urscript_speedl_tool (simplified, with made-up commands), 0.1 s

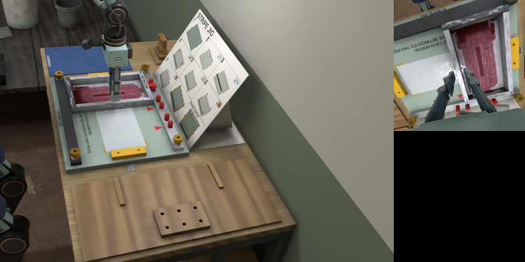R -164 861 1215, 0 100 1, -33 -1 95, 28. Base. Camera 943, 7 63 77, 99 -12 0

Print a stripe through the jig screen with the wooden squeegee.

speedl(in_tool([-0.095, 0.126, -0.055, 0.02, -0.15, 0.00]), a=5)
rq_move(129)
set_base([0.000, 0.000, 0.00])
